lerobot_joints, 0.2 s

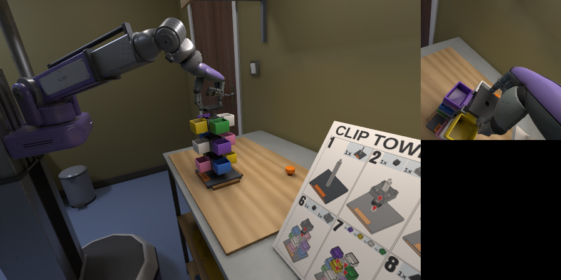R joints 45 101 142 29 -78 -50, 589 -403 275, -1 2 -100, 100 9 -1, 32, tips 14 9 122, 16 79 123, 6 34 79, -8 29 71, -17 31 63. Torso joints 702. Base. Camera 342 -1020 395, 33 88 -34, 92 -38 -10
{"j1.pos": 45.0, "j2.pos": 100.7, "j3.pos": 141.6, "j4.pos": 28.6, "j5.pos": -78.0, "j6.pos": -50.1, "grip.pos": 34, "thumb_x.pos": 13.9, "thumb_y.pos": 9.5, "thumb_z.pos": 122.0, "index_x.pos": 15.5, "index_y.pos": 78.9, "index_z.pos": 122.8, "middle_x.pos": 6.3, "middle_y.pos": 34.0, "middle_z.pos": 78.9, "ring_x.pos": -8.4, "ring_y.pos": 29.2, "ring_z.pos": 71.3, "little_x.pos": -17.2, "little_y.pos": 31.3, "little_z.pos": 63.1, "t1.pos": 702.0, "forward.pos": 0.0, "left.pos": 0.0, "turn_left.pos": 0.0}

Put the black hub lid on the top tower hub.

{"j1.pos": 44.5, "j2.pos": 100.2, "j3.pos": 136.5, "j4.pos": 27.7, "j5.pos": -76.9, "j6.pos": -49.1, "grip.pos": 18, "thumb_x.pos": 13.7, "thumb_y.pos": 11.4, "thumb_z.pos": 121.5, "index_x.pos": 15.0, "index_y.pos": 73.9, "index_z.pos": 122.6, "middle_x.pos": 6.3, "middle_y.pos": 34.0, "middle_z.pos": 78.8, "ring_x.pos": -8.6, "ring_y.pos": 29.1, "ring_z.pos": 70.0, "little_x.pos": -16.8, "little_y.pos": 30.9, "little_z.pos": 64.5, "t1.pos": 702.0, "forward.pos": 0.0, "left.pos": 0.0, "turn_left.pos": 0.0}
